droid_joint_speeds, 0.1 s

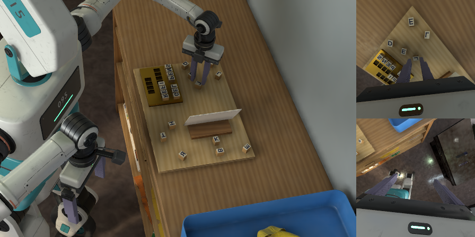R joints 137 50 -100 119 -51 98 -111, 316 -197 310, 0 0 -100, 0 -100 0, 128. L joints 111 88 -118 101 -91 83 102, 374 500 62, -1 0 -100, 100 -3 0, 29. Torso joints 394. Base. Camera 706 -800 1507, -18 60 -78, 93 37 7

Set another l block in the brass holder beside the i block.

[0.00, 0.00, 0.00, 0.00, 0.00, 0.00, 0.00, 0.00, -0.03, 0.03, -0.01, -0.03, 0.03, -0.07, -0.12, 0.77, 0.000, 0.000, 0.000, 0.00]
